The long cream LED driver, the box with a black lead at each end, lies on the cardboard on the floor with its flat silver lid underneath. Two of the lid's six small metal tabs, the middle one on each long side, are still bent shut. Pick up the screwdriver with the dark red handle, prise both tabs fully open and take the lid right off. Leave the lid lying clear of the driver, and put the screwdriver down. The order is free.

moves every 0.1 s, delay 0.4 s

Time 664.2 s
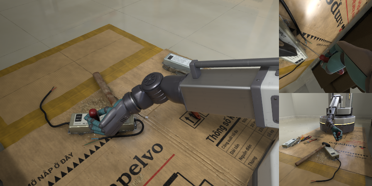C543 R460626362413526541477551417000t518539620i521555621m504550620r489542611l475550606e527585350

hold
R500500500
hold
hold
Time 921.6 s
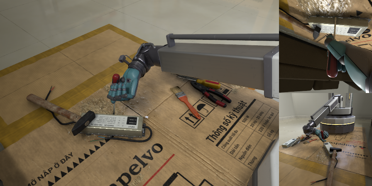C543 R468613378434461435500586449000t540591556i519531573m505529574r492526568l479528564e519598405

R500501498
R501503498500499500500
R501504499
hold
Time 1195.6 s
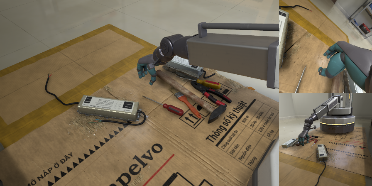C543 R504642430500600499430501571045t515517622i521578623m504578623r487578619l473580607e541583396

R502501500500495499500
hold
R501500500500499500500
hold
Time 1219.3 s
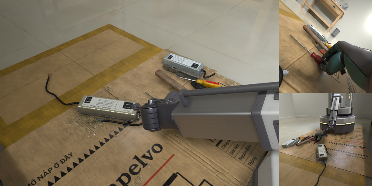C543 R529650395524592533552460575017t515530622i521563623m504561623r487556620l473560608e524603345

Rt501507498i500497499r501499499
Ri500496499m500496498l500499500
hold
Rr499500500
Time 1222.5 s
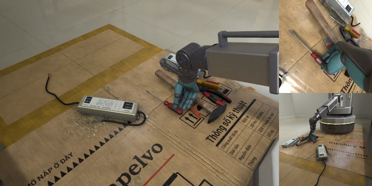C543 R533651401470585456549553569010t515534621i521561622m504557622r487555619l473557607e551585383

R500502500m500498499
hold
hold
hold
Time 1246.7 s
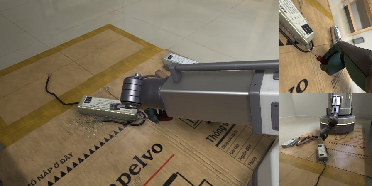C543 R511639377535593489520504598016t515531622i521562623m503562623r487560619l473560608e512581344

R496493502498500493500
R496494502498500494500
R499495500498500496500
R503496499499500498500
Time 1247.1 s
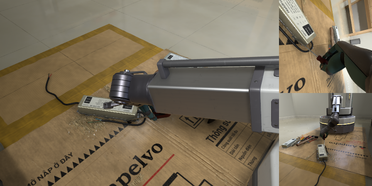C543 R509636378544589486520506598016t515531622i521562623m503562623r487560619l473560608e505580346

R505496497
R505495496501500501500
R505493494501500503500
R505493492501500504500
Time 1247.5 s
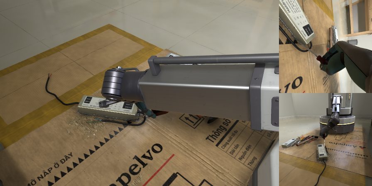C543 R509634378549585484520507598016t515531622i521562623m503562623r488560619l473560608e503579347

R503495494501500503500
hold
hold
hold
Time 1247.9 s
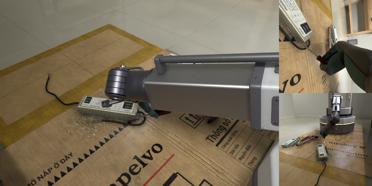C543 R511632375547587485520506598016t515531622i521562623m503562623r488560619l473560608e506576344

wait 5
R500498497501500505500
R500496494502500509500t502525490r500498500
R500495492503500512500
R500495491504500512500
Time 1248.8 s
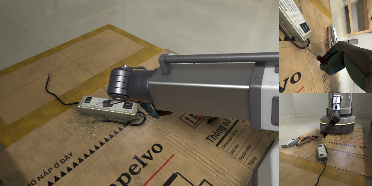C543 R511631375546588486520506598016t515531622i521562623m503562623r488560619l473560608e507576343

R499496488504500513500
R496498485504499513500m501495498r501497499
R490502479503498512500
R484506473503498511500
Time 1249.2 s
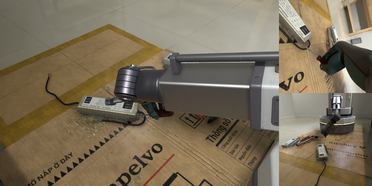C543 R511630372532594490519504598016t515531622i521562623m503562623r487560619l473560608e514572338

R481509470502497510500
R481510470502497510500
R481510470502497510500
R482510471502497509500
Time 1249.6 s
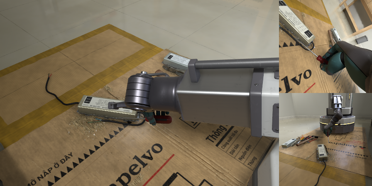C543 R506630363516599496517502599016t515531622i521562623m504562623r488560619l473560608e519571328

R486513475501498507500
R490516480500499505500
R494517485500499503500
R497517489
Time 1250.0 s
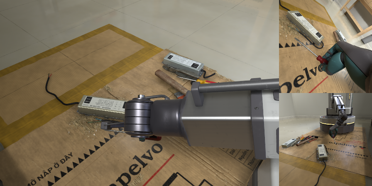C543 R497635351502600500512500599016t515531622i521562623m504562623r488560619l473560608e519575316

R498516491
R498516491
R498517491
R499516492
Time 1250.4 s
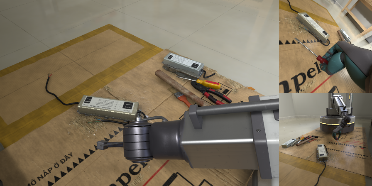C543 R494641344498600501511499599016t515531622i521562623m504562623r488560619l473560608e518581310

R499514495
R499511497
R498508499
R499506499
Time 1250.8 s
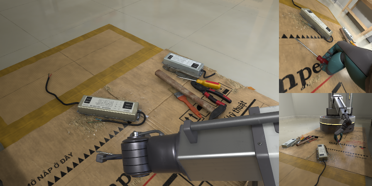C543 R493648341497600501511499599016t515531622i521562623m504562623r488560619l473560608e517587307

R499504500
hold
R500500500
hold
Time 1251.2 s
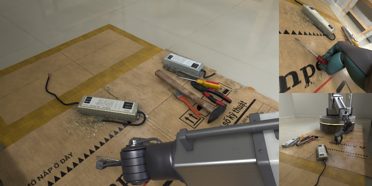C543 R493652340498600501511500599016t515531622i521562623m504562623r488560619l473560608e516590307

hold
hold
Rt501513496i500494499m500498499r500498499
Rt501500500i500499500m500499500r500499500
Rt500499500i500501500m500501500r500501500l500501500
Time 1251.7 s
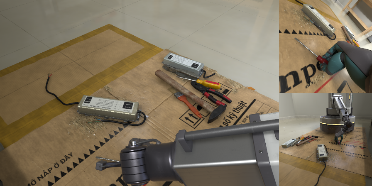C543 R493653340498600501511500599016t515531622i521562623m504562623r488560619l473560608e516591307

hold
Rt499500499i500501500m500502500r500502500l500502500
Ri500501500m500502500r500502500l500502500
Rt500497499i500504500m500503500r500504500l500504500
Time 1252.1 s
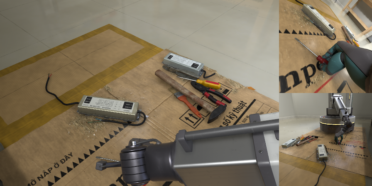C543 R493652340498600501511500599019t516529623i521562623m504563623r488560619l473560608e516591307

Ri500503500m500502500
Rt500498500r500503500l500503500
Rt500501500r500502500l500505500
Rr500502500
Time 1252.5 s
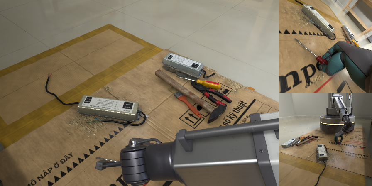C543 R493652340497600501511500599022t515528622i521564623m504565623r488562619l473562608e516591307

Rt500502500
hold
hold
Rt500497500i500504500m500504500r500504500l500504500
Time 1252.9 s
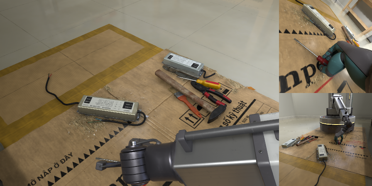C543 R493653340498600501511500599025t515526622i521567623m504566623r488566619l473567608e516591307

Rt500493500i500507500m500508500r500508500l500507500
Rt500490500i500510500m500511500r500511500l500510499
Ri500508500
Rl499505499
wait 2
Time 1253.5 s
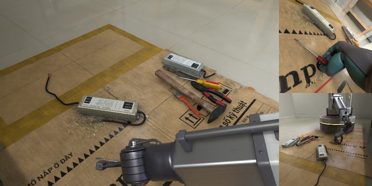C543 R493653340498600501511500599033t515523622i521572623m504572623r488572619l473574608e516591307

hold
hold
hold
R500491500
R500482500
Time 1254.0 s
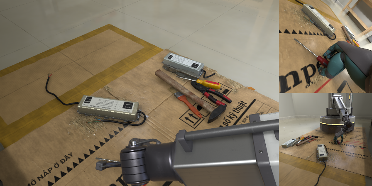C543 R493653340498600501511500599046t515518622i521578623m504578623r488578619l472580607e516591307

R500475500
R500473501
R500472500
R500473500
R500477500
R500482501
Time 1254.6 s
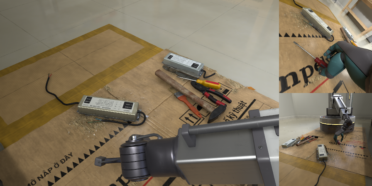C543 R493645340498600501511500599046t515518622i521578623m504578623r488578619l472580607e517583307

R500490501
hold
R500500500
hold
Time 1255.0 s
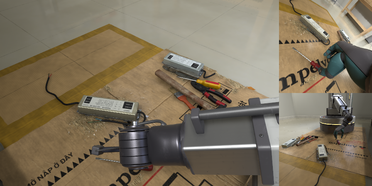C543 R493634340498600501511500599046t515518622i521578623m504578623r488578619l472580607e517574307

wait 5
R500501507500500502500t500499500m500501500r500501500
R500501515500501504500t500495500i500504500m500504500r500504500l500504499
R501502525501502507500t500492500i500508500m500508500r500508500l500507498
R502503533501502509500t500490500i500510500m500510500r500510500l500509497
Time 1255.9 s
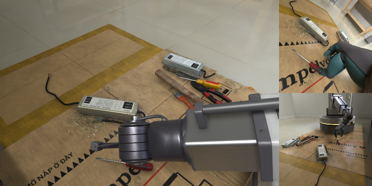C543 R493633340498600501511500599046t515518622i521578623m504578623r488578619l472580607e517573307

R502503538501502510500t500489500i500511499m500511500r500511500l500509497
R501502540502502511500t500489500i500510498m500511500r500510500l500508497
R501503541502502511500t500488500i500510498m500511500r500508500l500508496
R502503541502502511500i500508498m500508500r500508500l500506497
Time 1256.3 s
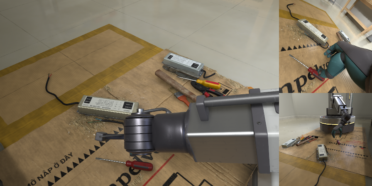C543 R493634349489599502513500599060t515510622i521585623m504585623r488586619l472587605e521575314

R502504541502502511500l500504498
R502504541502502511500
R502503541502502511500
R501503541502503511500
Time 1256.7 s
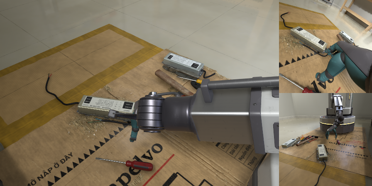C543 R493635366474596504515500599086t515497622i521597621m504598623r488597619l472597601e526577327

R501503536502503510500
R501503530502502508500
R501502520501501506500
R501501513
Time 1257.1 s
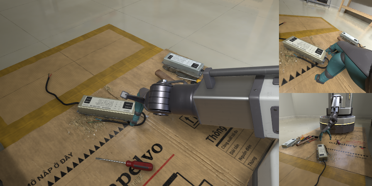C543 R493636383460591507518500598089t515495622i521599620m504600623r488600619l472598600e531581340

R501501506500501502500
hold
R499500500
hold
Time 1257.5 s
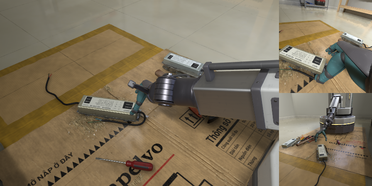C543 R493637393452587509520501598089t515495622i521599620m504600623r488600619l472598600e533584347

R500500500
hold
Rr500494500
Rr499485502
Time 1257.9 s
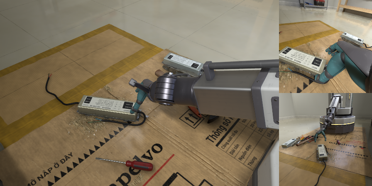C543 R493637393451587509520501598089t515495622i521599620m504600623r488600619l472598600e533584348

Rr499481502
Rr500481500
hold
Rr501492498
Rr500496499
hold
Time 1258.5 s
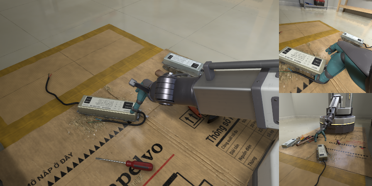C543 R493637393451587510520501598089t515495622i521599620m504600623r487584621l472598600e533584347

hold
hold
hold
hold
